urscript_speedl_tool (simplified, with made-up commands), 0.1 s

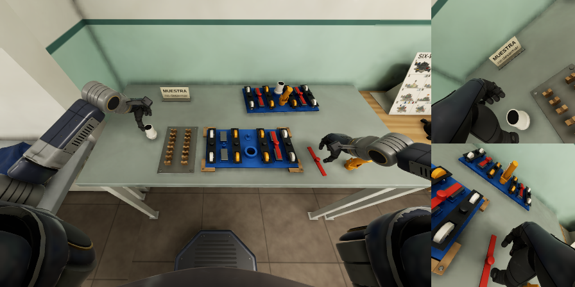R 431 549 334, 0 100 0, 8 0 100, 28, tips 15 17 124, 15 77 125, 6 44 75, -10 40 66, -22 39 59. L -290 492 461, -1 100 -1, -1 -1 -100, 71, tips 15 -4 125, 21 -90 126, 4 -89 125, -12 -90 121, -27 -91 109. Base. Head 0 55. Camera 1445, 0 82 57, 100 0 0

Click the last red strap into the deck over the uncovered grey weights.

right: speedl(in_tool([0.002, -0.003, 0.041, 0.00, 0.00, 0.00]), a=5)
right: rq_move(201)
right: set_thumb([0.000, 0.000, 0.000])
right: set_index([0.000, 0.000, 0.000])
right: set_middle([0.000, 0.000, 0.000])
right: set_ring([0.000, 0.000, 0.000])
right: set_little([0.000, 0.000, 0.000])
left: speedl(in_tool([0.000, 0.000, 0.000, 0.00, 0.00, 0.00]), a=5)
left: rq_move(68)
left: set_thumb([0.000, 0.000, 0.000])
left: set_index([0.000, 0.000, 0.000])
left: set_middle([0.000, 0.000, 0.000])
left: set_ring([0.000, 0.000, 0.000])
left: set_little([0.000, 0.000, 0.000])
set_base([0.000, 0.000, 0.00])
set_head([0.00, 0.00])
